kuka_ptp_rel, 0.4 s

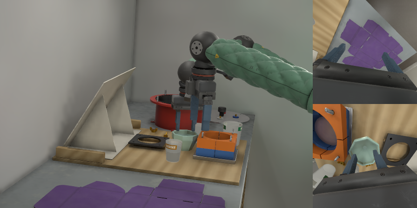R joints 124 48 -119 107 -70 82 -36, 741 -252 95, 0 0 -100, 100 -3 0, 48. L joints 112 39 -91 89 106 -103 51, 824 198 234, 0 0 -100, 0 100 0, 110. Torso joints 456. Base. Camera 1235 1571 576, -20 -96 -21, -98 19 7

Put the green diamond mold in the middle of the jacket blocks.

R: PTP_REL {A1 -0.94, A2 0.13, A3 -0.30, A4 0.58, A5 -1.22, A6 -0.86, A7 0.49}
R: GRIP(64.0)
